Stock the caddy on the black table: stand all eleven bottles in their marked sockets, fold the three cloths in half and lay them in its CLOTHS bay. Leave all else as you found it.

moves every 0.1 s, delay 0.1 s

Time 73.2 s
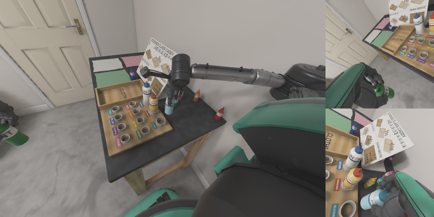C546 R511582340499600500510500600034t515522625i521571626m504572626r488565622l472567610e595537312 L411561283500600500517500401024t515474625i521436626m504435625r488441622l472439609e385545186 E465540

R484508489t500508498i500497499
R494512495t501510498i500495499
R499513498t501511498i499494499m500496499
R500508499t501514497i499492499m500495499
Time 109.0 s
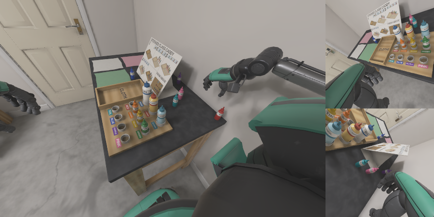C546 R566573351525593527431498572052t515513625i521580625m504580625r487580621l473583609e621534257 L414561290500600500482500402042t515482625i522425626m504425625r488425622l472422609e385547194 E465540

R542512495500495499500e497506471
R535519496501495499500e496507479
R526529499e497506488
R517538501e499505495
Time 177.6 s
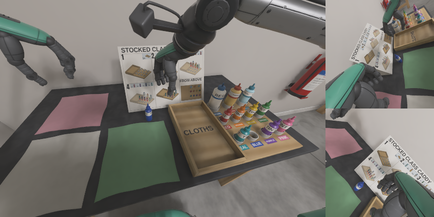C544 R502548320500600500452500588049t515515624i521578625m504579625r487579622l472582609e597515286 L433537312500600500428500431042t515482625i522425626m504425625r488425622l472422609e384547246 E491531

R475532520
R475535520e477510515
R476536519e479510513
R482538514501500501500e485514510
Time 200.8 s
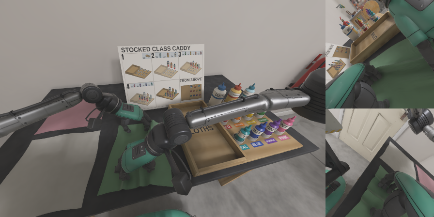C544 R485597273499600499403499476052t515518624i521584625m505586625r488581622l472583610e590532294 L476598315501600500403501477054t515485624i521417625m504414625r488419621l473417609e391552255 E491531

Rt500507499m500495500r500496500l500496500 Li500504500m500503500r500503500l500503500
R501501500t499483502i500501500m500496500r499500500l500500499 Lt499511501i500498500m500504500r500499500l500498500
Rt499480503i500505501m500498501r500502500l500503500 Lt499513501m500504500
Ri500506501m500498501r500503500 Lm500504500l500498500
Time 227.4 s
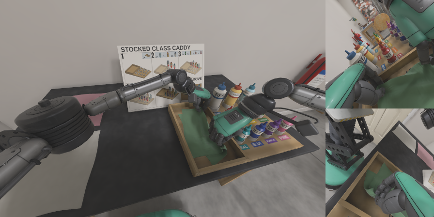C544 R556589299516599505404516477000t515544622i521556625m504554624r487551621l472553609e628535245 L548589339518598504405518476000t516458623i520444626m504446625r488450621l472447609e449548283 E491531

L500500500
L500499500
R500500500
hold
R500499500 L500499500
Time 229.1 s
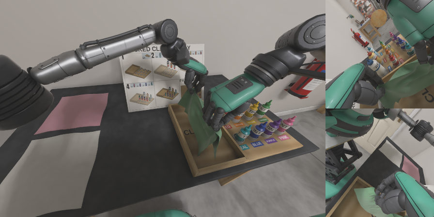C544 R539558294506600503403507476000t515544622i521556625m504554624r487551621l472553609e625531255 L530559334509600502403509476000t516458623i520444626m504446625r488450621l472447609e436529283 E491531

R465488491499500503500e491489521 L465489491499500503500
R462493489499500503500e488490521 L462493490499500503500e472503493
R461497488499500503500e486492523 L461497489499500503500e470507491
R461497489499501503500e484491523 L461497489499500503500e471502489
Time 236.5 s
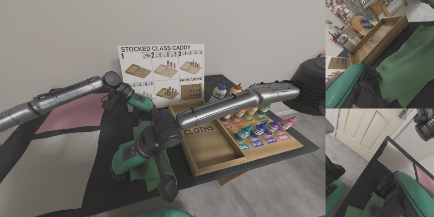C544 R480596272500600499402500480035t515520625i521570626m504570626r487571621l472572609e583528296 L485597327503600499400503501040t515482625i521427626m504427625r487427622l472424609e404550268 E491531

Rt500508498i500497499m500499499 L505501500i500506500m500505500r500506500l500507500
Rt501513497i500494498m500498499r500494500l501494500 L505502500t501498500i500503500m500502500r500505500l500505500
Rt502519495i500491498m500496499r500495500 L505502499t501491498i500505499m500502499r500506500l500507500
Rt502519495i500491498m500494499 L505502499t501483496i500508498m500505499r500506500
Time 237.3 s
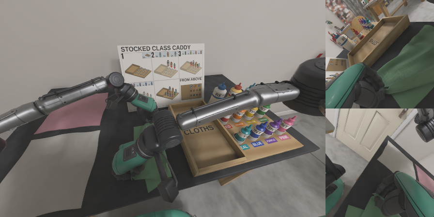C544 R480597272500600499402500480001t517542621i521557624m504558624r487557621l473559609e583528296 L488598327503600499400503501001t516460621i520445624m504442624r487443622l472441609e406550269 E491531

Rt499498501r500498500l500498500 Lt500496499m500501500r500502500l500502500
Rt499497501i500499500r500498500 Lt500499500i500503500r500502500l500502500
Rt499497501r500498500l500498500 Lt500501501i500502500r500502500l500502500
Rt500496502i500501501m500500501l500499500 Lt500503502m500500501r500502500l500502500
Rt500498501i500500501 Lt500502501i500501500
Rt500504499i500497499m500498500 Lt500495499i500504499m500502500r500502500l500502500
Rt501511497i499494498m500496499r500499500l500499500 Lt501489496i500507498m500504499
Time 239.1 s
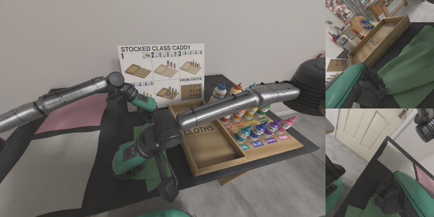C544 R480596272500600499402499480000t516541623i521555625m504555625r487551622l472553609e583528296 L488597327504600499400504501000t515460623i522447625m504447624r487451622l473449609e406550269 E491531

R500496500t501513495i499491497r500499500 L500496500
R500494500 L500494500m501504499r500501500
R500493500 L500492500m500504499
R500492499l500499500 L500492499
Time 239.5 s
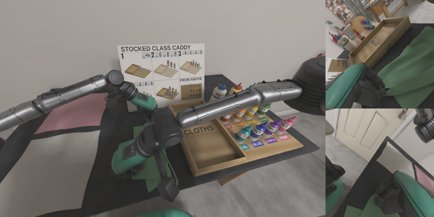C544 R480595272500600499402500480000t516541623i521555625m504555624r487550622l472553609e584528296 L488595327504600499400504501000t515460623i520446626m504448625r487452622l473450609e406550269 E491531

R500491500 L500492499
R500491500 L500492500i500511496l500501500
R500493500 L500493500
R500495500 L500494500
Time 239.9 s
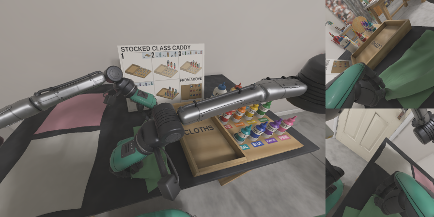C544 R480591272500600499402500480000t516540623i521555625m504555624r487550622l472552609e584526296 L488592327504600499400504501000t515460623i521446626m504448625r487452622l472451609e406548270 E491531

Lr500501500
hold
hold
hold
R503495500 L500495500
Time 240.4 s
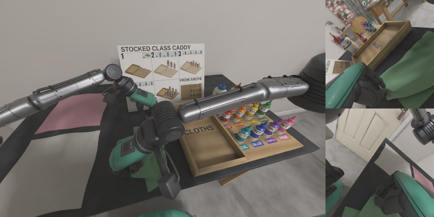C544 R480590272500600499402500480000t516540623i521555625m504555624r487550622l472552609e584526295 L488591327504600499400504501000t515460623i522447626m504448625r487453622l473451609e406548270 E491531

R505490500 L501490500500499501500
R509483501e511491493 L502484500500498501500e499489501
R512478502500499500500e515489491 L502479500500497501500
R514475503 L502475501500496501500
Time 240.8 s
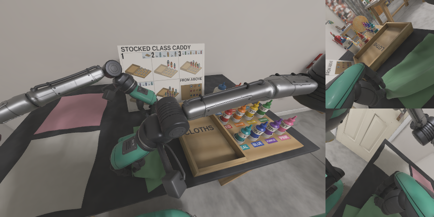C544 R482586272500600499402500480000t516540623i521555625m504555624r487550622l472552609e587524294 L489587327503600499400503500000t515460623i522447626m504448625r487453622l473451609e406546270 E491531

R515475502499499501500 L503474501500496502500
R515475503 L503473502500496501500
R516474504500499500500 L504473502500496501500
R517475503 L504474501500496501500
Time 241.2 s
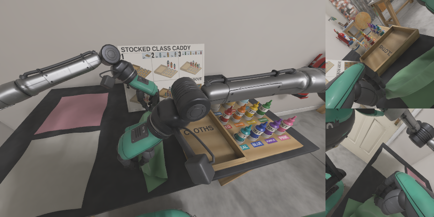C544 R488576274499600499402498478000t516541623i521555625m504555624r487550622l472552609e596522289 L489576328501600500400501494000t515460623i522447626m504448625r487453622l473451609e406540271 E491531

R517476503 L505473502500497500500
R517476504500499500500 L506474502500497500500e504485503
R517475504e515494486 L506474503500496500500
R517476504 L507474503500496500500
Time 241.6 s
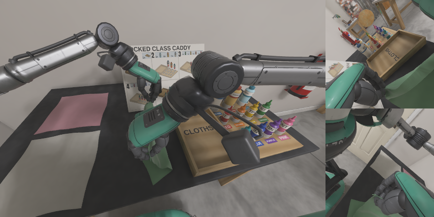C544 R495565275498600500403498477000t516541623i521555625m504555624r487550622l472552609e603521283 L491565329500600500401500489000t515460623i522447626m504448625r487453622l473451609e408534273 E491531

R517476505500499499500 L508473503500496500500
R518476505 L509475502500496500500
R518476505 L510475503501496500500
R517476505 L510476504501496500500
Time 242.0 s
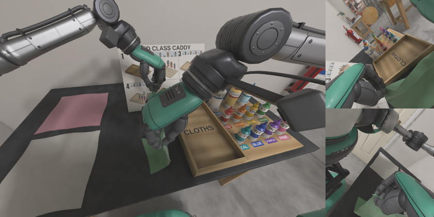C544 R503555278499600500403499476000t516541623i521555625m504555624r487550622l472552609e609519277 L495554330500600499401500483000t515460623i522447626m504448625r487453622l473451609e412528275 E491531

R516477505500500500500 L510477503500497500500
R513482504 L508480502500497500500
R509488502 L507485501
R504494501 L504492501500499500500
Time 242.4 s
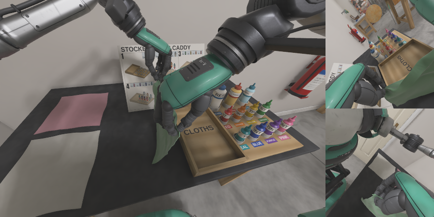C544 R510545280499600500403499476000t516541623i521555625m504555624r487550622l472552609e613519273 L499544331500600500403500478000t515460623i522447626m504448625r487453622l473451609e416523276 E491531

hold
hold
hold
hold
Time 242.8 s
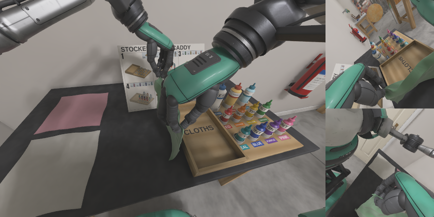C544 R511544280499600500403499476000t516541623i521555625m504555624r487550622l472552609e613519273 L500542332500600500403500477000t515460623i522447626m504448625r487453622l473451609e418522277 E491531

hold
hold
hold
hold
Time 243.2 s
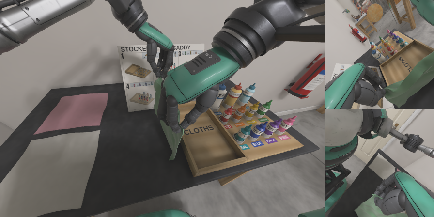C544 R511544280499600500403499476000t516541623i521555625m504555624r487550622l472552609e613519273 L500542332500600500403500477000t515460623i522447626m504448625r487453622l473451609e417522277 E491531

hold
hold
hold
hold
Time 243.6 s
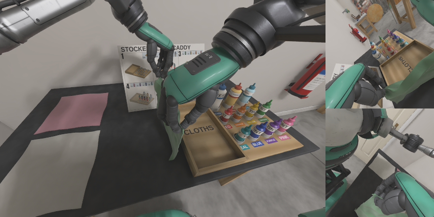C544 R511544280499600500403499476000t516541623i521555625m504555624r487550622l472552609e613519273 L500542332500600500403500477000t515460623i522447626m504448625r487453622l473451609e417522277 E491531

hold
hold
hold
hold
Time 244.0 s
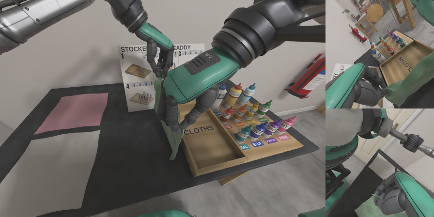C544 R511544280499600500403499476000t516541623i521555625m504555624r487550622l472552609e613519273 L500542332500600500403500477000t515460623i522447626m504448625r487453622l473451609e417522277 E491531

hold
hold
hold
hold
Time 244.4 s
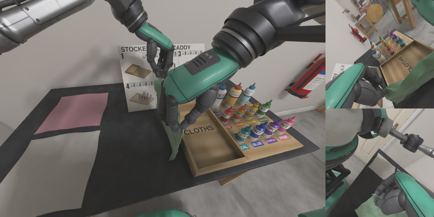C544 R511544280499600500403499476000t516541623i521555625m504555624r487550622l472552609e613519273 L500542332500600500403500477000t515460623i522447626m504448625r487453622l473451609e417522277 E491531

hold
hold
hold
hold
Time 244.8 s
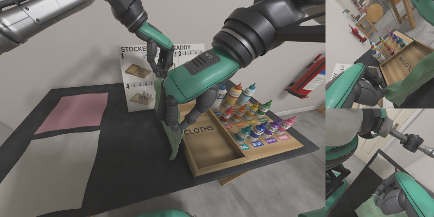C544 R511544280499600500403499476000t516541623i521555625m504555624r487550622l472552609e613519273 L500542332500600500403500477000t515460623i522447626m504448625r487453622l473451609e417522277 E491531

R505498500 L504499500500500499500
R510497500 L510500501
R516495500500500499500 L517501503501500498500e510497504
R521493501500500498500 L522501504501500498500
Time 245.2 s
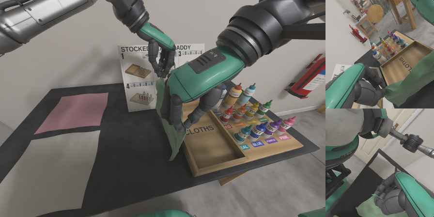C544 R513543280499600500403499476000t516541623i521555625m504555624r487550622l472552609e614520271 L502542332501600500403501477000t515460623i522447626m504448625r487453622l473451609e419522277 E491531

R524492502501500497500 L524501504501499498500
R524494501 L524502504501499497500
R523496501500499498500 L523503504500500497500
R523498502500499497500 L523504504500500497500
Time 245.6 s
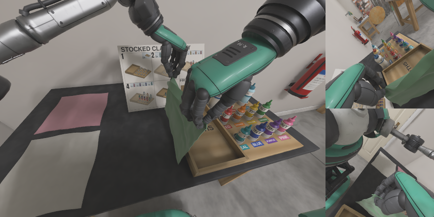C544 R522541281502600501403502477000t516540623i521555625m504555624r487550622l472552609e619522265 L512543334504600501403504476000t515460623i522447626m504448625r487453622l473451609e425522280 E491531

R523501503500500497500 L523506504501500498500
R523503502500500497500 L522507504501500498500
R523505502501500497500 L522508504501500497500e513502503
R523506503501500497500 L522508504501500497500
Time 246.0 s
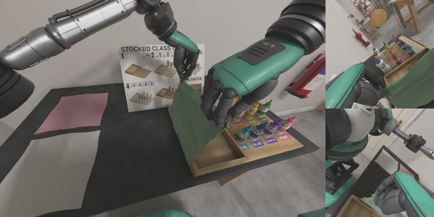C544 R532541282506600501403506476000t516540623i521555625m504555624r487550622l472552609e622525259 L522546336508600501403508476000t515460623i522447626m504448625r487453622l473451609e432524282 E491531

R522508503 L521509504501500498500
R522509504500500497500 L520511504501500498500
R521512504501500497500 L520513503501500497500
R519513503501500497500 L519514504
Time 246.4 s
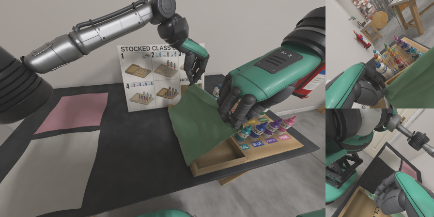C544 R542544284509600503403509476000t516540623i521555625m504555624r487550622l472552609e626528252 L531550338511599502403511477000t515460623i522447626m504448625r487453622l473451609e439525283 E491531

R518515503 L518515504501500498500
R517516503 L517515503
R516517503500500499500 L515516503e511501500
R515517503 L514516503e512496500
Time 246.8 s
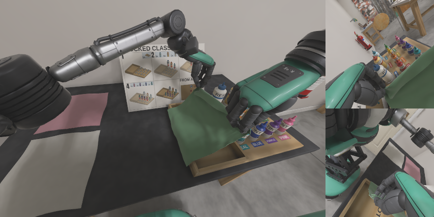C544 R550551286511599503404512476000t516540623i521555625m504555624r487550622l472552609e628531245 L539556340514599503404514477000t515460623i522447626m504448625r487453622l473451609e445529284 E491531

R512513503 L511512503e509497499
R508509502 L507508502e507498500
L503504501
R501501500
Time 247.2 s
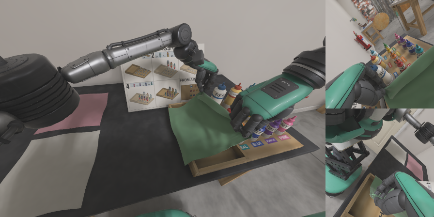C544 R556557287512599503404513476000t516540623i521555625m504555624r487550622l472552609e629533240 L544562341514599503404514477000t515460623i522447626m504448625r487453622l473451609e449528284 E491531

hold
hold
hold
hold
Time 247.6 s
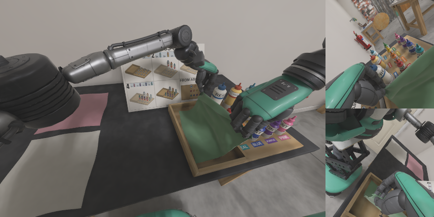C544 R556557287512599504404513476000t516540623i521555625m504555624r487550622l472552609e629533240 L544562341514599503404515477000t515460623i522447626m504448625r487453622l473451609e449528284 E491531

hold
hold
hold
hold
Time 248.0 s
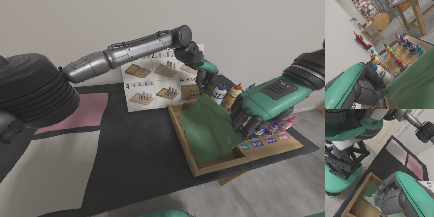C544 R556557287512599504404513476000t516540623i521555625m504555624r487550622l472552609e629533240 L544562341514599503404515477000t515460623i522447626m504448625r487453622l473451609e449528284 E491531

hold
hold
R498504499500500501500 L499504500501500501500
R497509500500500503500 L498508500502500503500
